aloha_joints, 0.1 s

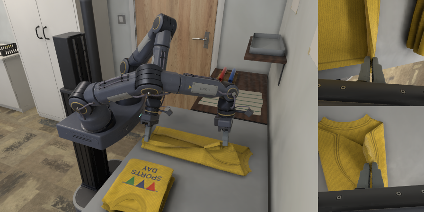R joints -7 68 26 52 -55 75 38, 648 -63 108, 13 -13 -98, 0 -99 13, 4. L joints -31 49 8 122 -20 5 57, 299 -102 52, 0 -44 -90, 0 -90 44, 4. Torso joints 479. Base. Camera 685 -854 693, -35 80 -48, 92 39 -1
[-0.542, 0.860, 0.148, 2.136, -0.357, 0.091, 0.992, 0.03, -0.127, 1.180, 0.452, 0.905, -0.968, 1.303, 0.664, 0.04, 0.479, 0.000, 0.000, 0.000]

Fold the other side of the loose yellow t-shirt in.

[-0.449, 0.880, 0.185, 2.172, -0.386, 0.007, 0.949, 0.05, -0.164, 1.233, 0.429, 0.892, -0.986, 1.267, 0.713, 0.05, 0.479, 0.000, 0.000, 0.000]
